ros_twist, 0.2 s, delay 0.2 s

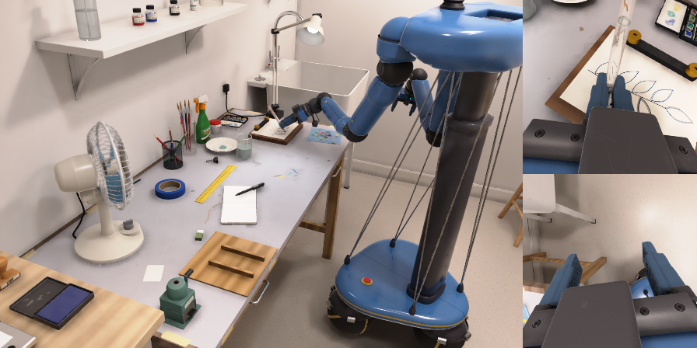R 364 -410 861, 36 -24 -90, -80 -57 -16, 80. L 671 123 832, 58 61 -55, 72 -69 0, 10. Base. Camera -697 1563 1660, 63 -61 -48, -68 -73 2

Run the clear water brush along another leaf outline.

right_twist: {linear: {x: 0.000, y: 0.000, z: 0.000}, angular: {x: 0.00, y: 0.00, z: 0.00}}
right_gripper: {position: 0.080}
left_twist: {linear: {x: 0.039, y: 0.019, z: 0.007}, angular: {x: 0.03, y: -0.02, z: -0.42}}
left_gripper: {position: 0.000}
cmd_vel: {linear: {x: 0.000, y: 0.000}, angular: {z: 0.00}}
